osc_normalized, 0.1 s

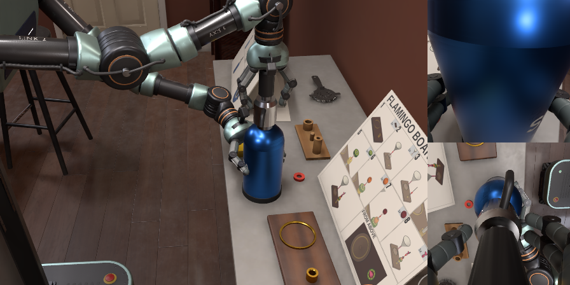R 665 -63 275, -1 0 -100, -100 -2 1, 60, tips 0 -40 145, 12 38 146, -12 38 146. L 666 -62 93, 45 -85 -26, -88 -47 0, 92, tips 0 56 146, 12 -53 147, -12 -54 146. Base. Camera 526 -953 815, 2 81 -59, 100 -4 -3

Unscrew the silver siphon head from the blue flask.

[0.000, 0.000, 0.069, 0.000, 0.000, 0.000, 0.01, 0.000, 0.000, 0.000, 0.000, 0.000, 0.000, 0.000, 0.000, 0.000, 0.000, 0.000, 0.000, 0.000, 0.000, 0.000, -0.22, 0.000, 0.000, 0.000, 0.000, 0.000, 0.000, 0.000, 0.000, 0.000, 0.000, 0.000, 0.000]
